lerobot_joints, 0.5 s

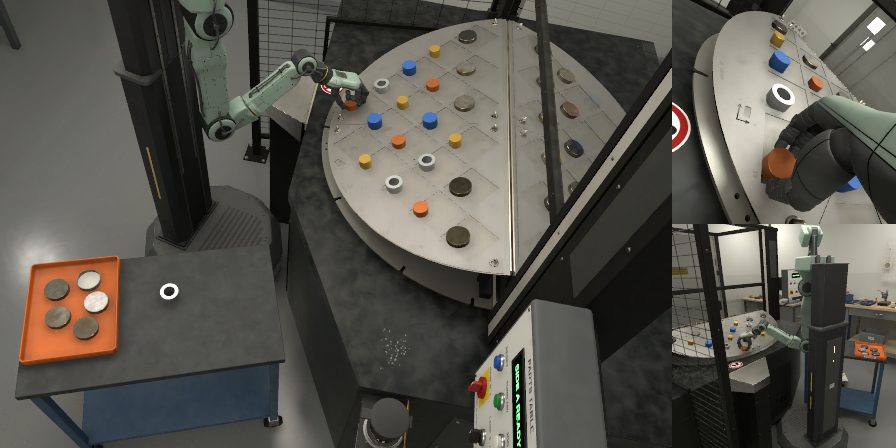R joints -51 -6 128 -17 -73 11, 415 342 886, 26 6 -96, 77 58 25, 37, tips 19 28 148, 31 85 150, 8 84 150, -13 51 68. Torso joints 624. Base. Camera 842 -1142 2292, -16 56 -81, 92 39 9
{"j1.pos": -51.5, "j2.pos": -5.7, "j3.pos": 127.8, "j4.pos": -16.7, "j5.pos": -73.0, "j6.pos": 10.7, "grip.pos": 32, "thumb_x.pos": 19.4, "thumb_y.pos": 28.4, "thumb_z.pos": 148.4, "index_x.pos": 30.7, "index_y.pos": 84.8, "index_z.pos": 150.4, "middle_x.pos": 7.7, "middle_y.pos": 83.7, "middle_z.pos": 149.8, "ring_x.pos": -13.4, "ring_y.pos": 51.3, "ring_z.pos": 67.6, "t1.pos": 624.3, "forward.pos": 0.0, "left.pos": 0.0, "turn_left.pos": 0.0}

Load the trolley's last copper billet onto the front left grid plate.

{"j1.pos": -51.4, "j2.pos": -5.5, "j3.pos": 127.5, "j4.pos": -16.4, "j5.pos": -73.4, "j6.pos": 10.4, "grip.pos": 34, "thumb_x.pos": 19.3, "thumb_y.pos": 26.6, "thumb_z.pos": 148.4, "index_x.pos": 30.8, "index_y.pos": 85.8, "index_z.pos": 150.3, "middle_x.pos": 7.7, "middle_y.pos": 84.7, "middle_z.pos": 149.8, "ring_x.pos": -13.4, "ring_y.pos": 51.0, "ring_z.pos": 67.4, "t1.pos": 624.2, "forward.pos": -0.1, "left.pos": 0.1, "turn_left.pos": 0.0}
